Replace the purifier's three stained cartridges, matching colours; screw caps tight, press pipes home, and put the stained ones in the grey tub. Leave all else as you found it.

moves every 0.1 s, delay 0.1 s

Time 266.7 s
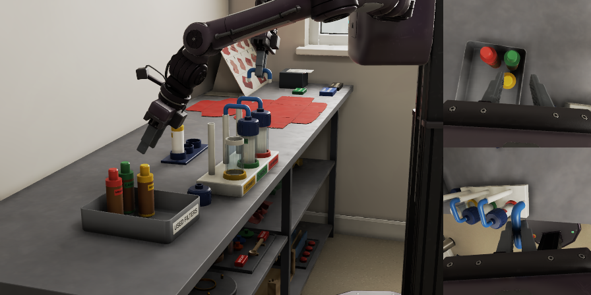C515 R528582744485591462533541585011e584505828 L456600628452586516532500595042e553514587

L505495551e480496517
L506499552e478497520
L506499551e478497522
L506499551
L505498551
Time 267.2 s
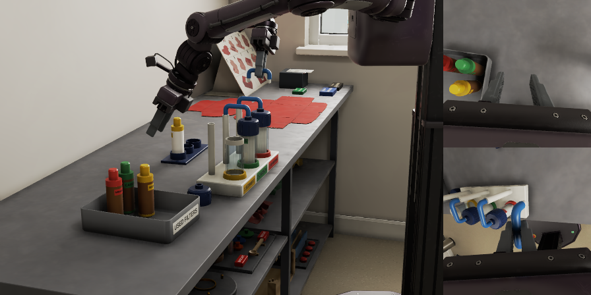C515 R528582744485591462533541585011e584505828 L459599656452587516532500595042e543512597

L506498551
L506499550
L505499550
L505499550
L506498550
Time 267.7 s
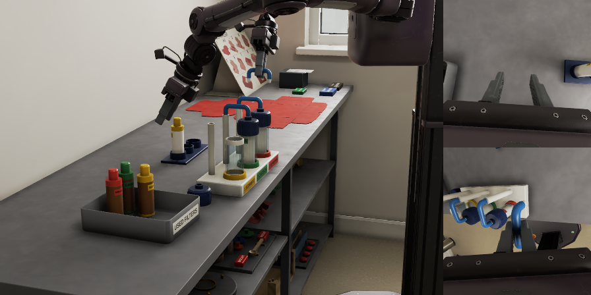C515 R528582744485591462533541585011e584505828 L461599684452587516532500595042e532513614

L506498551e483500542
L505498550
L505499550
L506499549
L506498549
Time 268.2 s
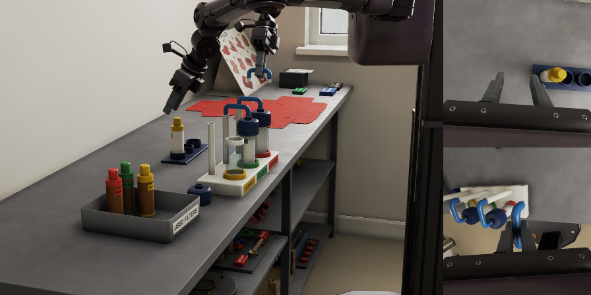C515 R528582745485591462533541585011e584505828 L464599713453587516532500595042e525514637

L506498545
L505499540
L504499528
L503499516
L501499506
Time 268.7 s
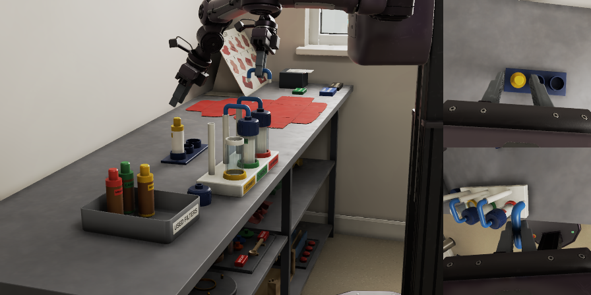C515 R528582745485591462533541585011e584505828 L466598732453587516532500595042e525516654

hold
L501499499
hold
hold
hold
L501499498
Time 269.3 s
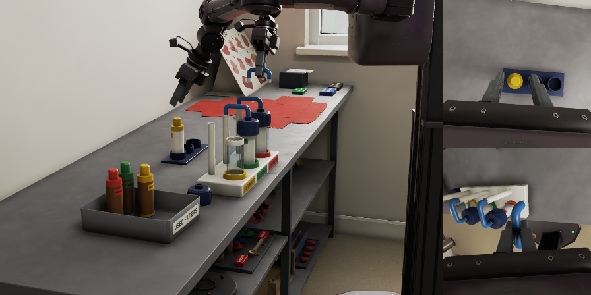C515 R528582745485591462533541585011e584505828 L466598733452587516532500595042e525516655

L501499497
hold
hold
hold
L502503499
L502508498
